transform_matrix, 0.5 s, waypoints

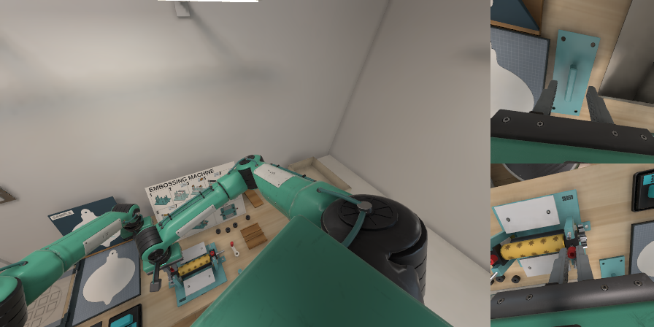R 463 -18 136, 0 0 -100, 31 95 0, 13. L 688 13 69, 1 0 -100, -28 -96 0, 47. Base. Camera 118 -59 843, 54 -52 -66, -69 -73 0
right matrix: -0.949 0.315 0.001 0.463 0.315 0.949 -0.001 -0.018 -0.001 -0.001 -1.000 0.136; gripper: 0.013
left matrix: 0.961 -0.277 0.007 0.688 -0.277 -0.961 -0.005 0.013 0.008 0.002 -1.000 0.069; gripper: 0.047
base: 0.000 0.000 0.000

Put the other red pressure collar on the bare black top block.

right matrix: -0.949 0.315 -0.001 0.463 0.315 0.949 0.000 -0.018 0.001 0.000 -1.000 0.119; gripper: 0.000
left matrix: 0.961 -0.277 0.007 0.688 -0.277 -0.961 -0.004 0.013 0.008 0.002 -1.000 0.069
